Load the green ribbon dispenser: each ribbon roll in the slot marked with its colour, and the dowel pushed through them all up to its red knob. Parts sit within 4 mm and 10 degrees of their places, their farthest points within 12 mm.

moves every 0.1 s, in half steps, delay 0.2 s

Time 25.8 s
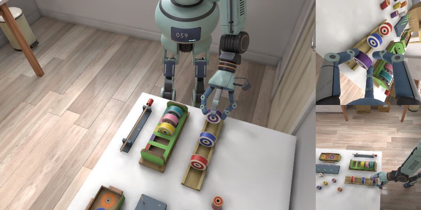C550 R539672379470568433407463504043t500466646i517510643m473521646e545551457

R420466464490500506500m509485496
R411488450489500504500
R408500445489500504500
R408500443489500504500m509484496
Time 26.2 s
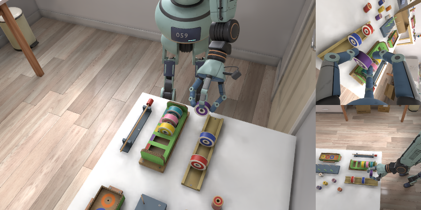C550 R526660375468562428408460507043t500466646i517510643m472520646e537545461

R410502445490500506500
R411506448490500506500
R424524463491500504500
R443544481
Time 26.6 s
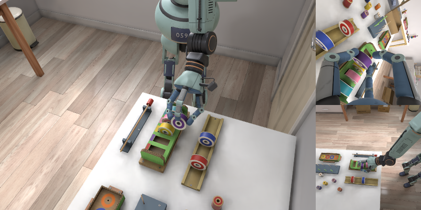C550 R506660363466556424410458510043t500465646i517510643m471519646e527550456

R468544495
R485532503498500502500
R495516505i501500500m509485496
hold
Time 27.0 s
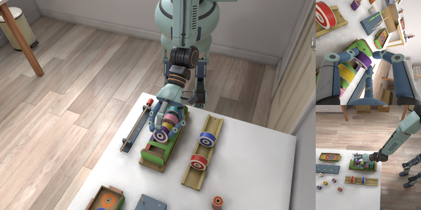C550 R493667357465552422410457511043t500465646i517510643m471519646e520559451

hold
R503510505502502498500
R506516510502504498500
R508514512
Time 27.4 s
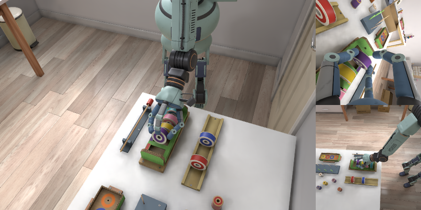C550 R492669358465551422411457512044t500465646i518510643m470519647e520561450

R506508511502502498500
R501506504507500497500
R499508496511500496500
R496512489518500492500
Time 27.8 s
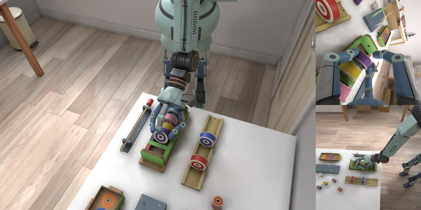C550 R494671360464553423410458513044t500465646i518510643m470519647e521561449

R495516487525500489500t500509498i499500500m508489497
R495514487525500489500t500503499i499500500m503496499
R498512489519500490500t500499500i501501500m499500500
R499506494511500494500t500497500i504502500m497501500
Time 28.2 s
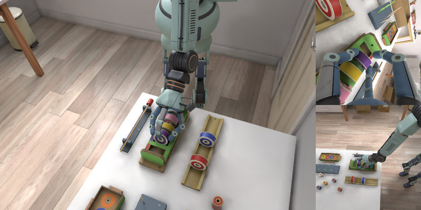C550 R493674359467564431408461508044t500465646i518510643m470519647e520561450

Rt500495500i505503501m496502500
Rt500484500i520511503m486505500
Rt500486500i520511503m486505499
Rt500493500i516510503m492503500
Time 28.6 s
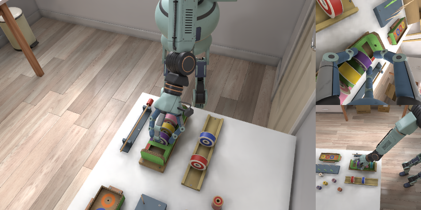C550 R492676358470572437407464504051t500462646i520512643m468521647e519562449

Ri509505501m498500500
Rt500502500
Ri502501500m501499500
R500494500i501501500
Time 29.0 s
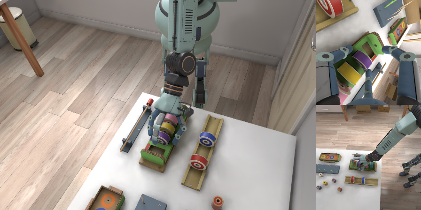C550 R492676358470572437407464504081t500450647i540523647m457525647e519562449

R502482500498500500500
R504464499
R509442496496498501500
R528444484493498503500
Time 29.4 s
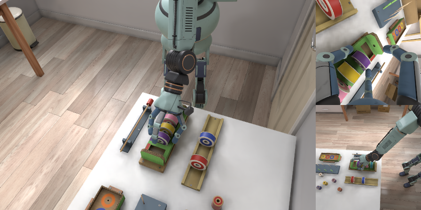C550 R493673358470571437407464504081t500451647i542524646m457525647e519561450

R560470468493498503500
R582496454493500503500
R589508450493500503500
R584512453
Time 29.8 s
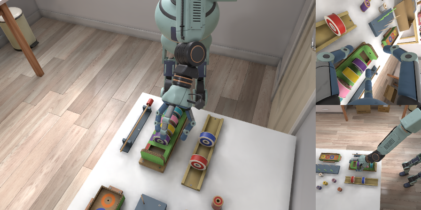C550 R501664353469568433407463505081t500451647i542524646m457525647e523556452

R579514458496498501500
R562512469494498501500
R542510478496498501500
R521504488
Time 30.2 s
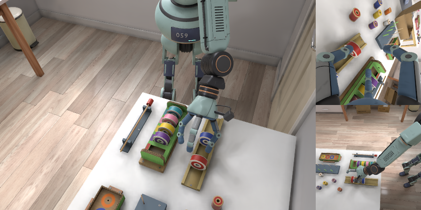C550 R519667343469565431408462506081t500451647i542524646m457525647e533564448

R507502495
hold
hold
hold
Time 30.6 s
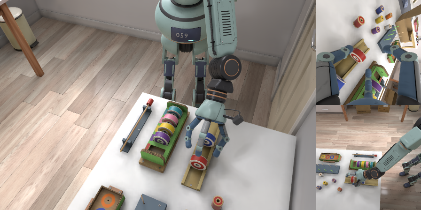C550 R523668340469564430408461506081t500451647i542524646m457525647e536567446

R495506493
R491516486
R488532481
R487546483500502500500t500506500i495497500m505497500
R492542488t500512500i490494500m510494500
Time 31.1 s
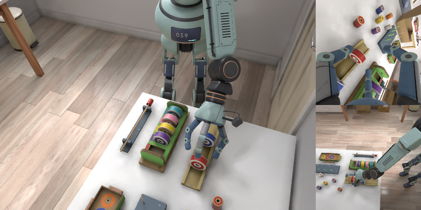C550 R522670339469564430408462506081t500451647i542524646m457525647e535569445

R497528495500500500500t500512500i490494500m510494500
R500512500t500501500i499499500m502499500
R500506502t500505499i494497499m506496499
Rt500509498i489494497m511493497
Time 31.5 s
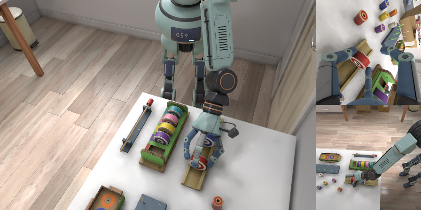C550 R520678336468564430408462506063t500461647i534520647m465520647e535577442

Rt500512497i485492496m515491496
hold
Rt500513497i492495498m512488496
R500496500m510487496
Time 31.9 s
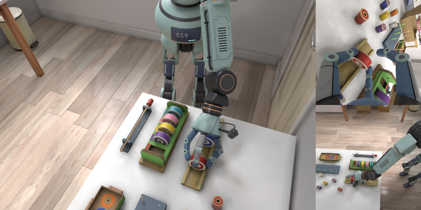C550 R520679337469564430408462506051t500464646i524514644m470520646e535577442

R498486500t500511498i499499500m507487497
R496470501
R486442507493500503500t500511497m508486496
R473420512489500506500t500510497m507487496
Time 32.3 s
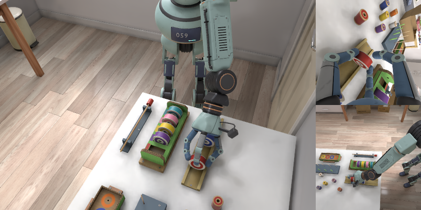C550 R520677337469564430408462506042t500466646i517510642m473520646e535576443

R446428523486500507500t500509498i502501501m506487497
R422448530484500507500
R402474534484502507500
R398496535486502507500m506489497
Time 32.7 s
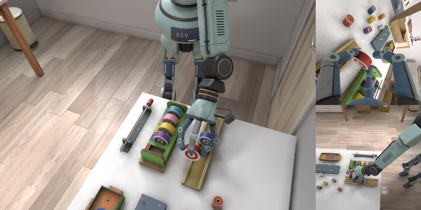C550 R514663339467558426409459509044t500466646i518510643m472520646e532565447

R411524534489500506500t500509497
R430542530491500504500
R459546520495500503500
R481536510t500511497i498499499m509487496
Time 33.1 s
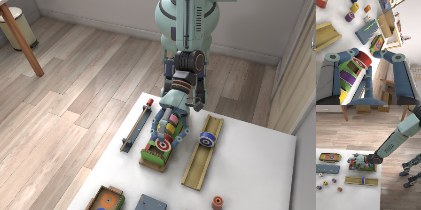C550 R494661347464548420411456513045t500465647i519511643m471519646e521562449

R495520505t500512497i497499499m510486496
hold
R500500500i498499499
Rt500511497i500499500
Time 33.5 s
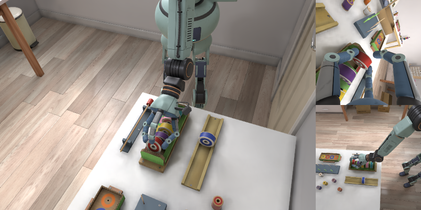C550 R488669350464546419411456514044t500465646i518510643m471519646e518566447

R502502500t500510498i502501501m508487497
R506508501502502498500t500509497m507488497
R509514504504504499500i503502501m506488497
R508512508504504499500t500508498i503502501m506489498
R506508510
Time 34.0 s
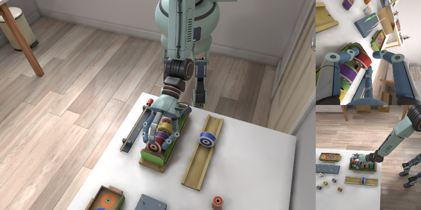C550 R488669350464547420411456514044t500466647i518510643m470519647e518567447

R501506504505500497500t500511497i498499499m510487496
R499508496511500494500i496498499m512487495
R496512489518500492500
R495514487525500489500t500509498i499499500m510491497
